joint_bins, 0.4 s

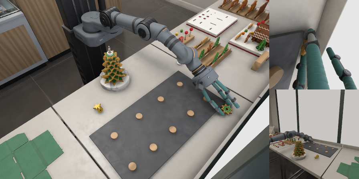R joints -13 11 74 34 -15 13 -140, 989 55 32, 87 0 -49, 25 86 44, 66. Torso joints 616. Base. Camera 1044 -551 725, -48 43 -77, 70 72 -3

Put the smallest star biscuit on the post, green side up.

126 131 116 142 130 125 127 123 128 128 128 128
